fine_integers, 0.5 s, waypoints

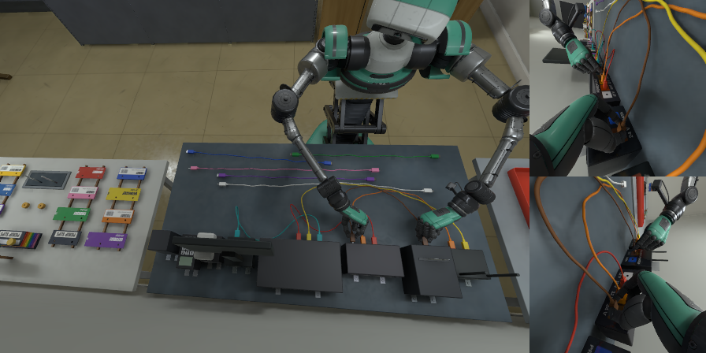R 726 -121 47, 69 0 -72, 0 100 -1, 4, tips 16 33 124, 16 60 126, 7 45 63, -10 43 57, -22 42 52. L 728 127 48, 69 -1 -73, 1 100 0, 3, tips 15 -35 124, 16 -61 126, 6 -45 63, -10 -43 57, -22 -42 51. Base. Camera 905 -356 939, -41 -10 -91, -7 99 -8
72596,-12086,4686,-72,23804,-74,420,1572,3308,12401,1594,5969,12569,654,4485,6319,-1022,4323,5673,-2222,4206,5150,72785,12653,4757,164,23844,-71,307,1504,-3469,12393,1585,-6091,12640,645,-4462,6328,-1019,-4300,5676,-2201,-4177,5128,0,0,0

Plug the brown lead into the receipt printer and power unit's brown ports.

73014,-12134,4702,-57,23647,-53,0,1542,4317,12098,1702,4869,12170,651,4490,6339,-1060,4258,5643,-2131,4084,5166,73210,12724,4761,262,23832,-101,0,1753,-4775,11995,1788,-4689,12141,642,-4464,6344,-1060,-4239,5612,-2129,-4079,5116,-49,-66,-4
